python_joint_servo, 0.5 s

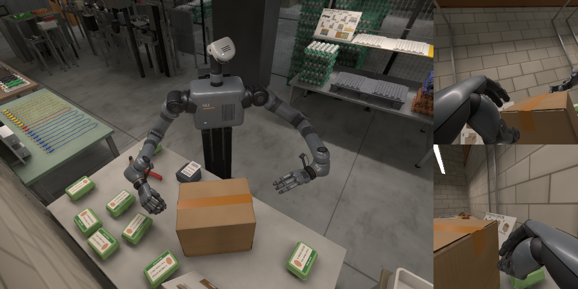R joints -14 32 17 120 78 -50 3, 521 -320 246, 31 67 -67, 93 -8 35, 5, tips 17 36 124, 24 58 125, 6 57 125, -14 58 121. L joints 9 56 -1 99 139 -59 -52, 536 214 322, 6 -82 -57, -51 47 -72, 52, tips 17 -13 124, 27 -81 125, 6 -81 124, -16 -82 121. Torso joints 746. Base. Camera 1116 -108 1154, -73 6 -68, 12 99 -4
right.servo_j([-0.246, 0.563, 0.295, 2.091, 1.364, -0.874, 0.060])
right.gripper.move(0.005)
right.move_thumb(0.017, 0.036, 0.124)
right.move_index(0.024, 0.058, 0.125)
right.move_middle(0.006, 0.057, 0.125)
right.move_ring(-0.014, 0.058, 0.121)
left.servo_j([0.150, 0.983, -0.026, 1.735, 2.428, -1.028, -0.909])
left.gripper.move(0.052)
left.move_thumb(0.017, -0.013, 0.124)
left.move_index(0.027, -0.081, 0.125)
left.move_middle(0.006, -0.081, 0.124)
left.move_ring(-0.016, -0.082, 0.121)
torso.move(0.746)
base.move(0.000, 0.000, 0.000)

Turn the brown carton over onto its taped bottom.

right.servo_j([-0.204, 0.521, 0.211, 1.994, 1.331, -0.817, -0.013])
right.move_middle(0.006, 0.058, 0.125)
left.servo_j([0.281, 0.588, -0.120, 1.247, 2.481, -1.244, -1.153])
left.move_middle(0.006, -0.082, 0.124)
